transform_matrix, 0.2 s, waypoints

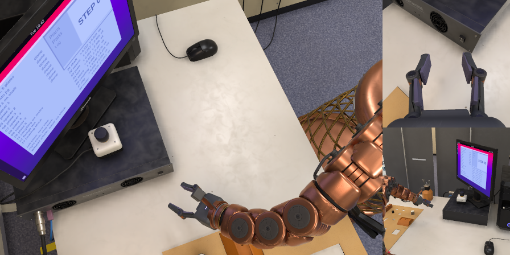R 536 593 120, 83 -7 -55, -8 -100 -1, 52. Camera 429 745 1076, 16 -34 -93, -90 -43 0
matrix: 0.550 -0.085 0.831 0.536 -0.053 -0.996 -0.067 0.593 0.834 -0.007 -0.552 0.120; gripper: 0.052

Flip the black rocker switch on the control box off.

matrix: 0.553 -0.092 0.828 0.520 -0.046 -0.996 -0.080 0.595 0.832 0.006 -0.555 0.149; gripper: 0.088
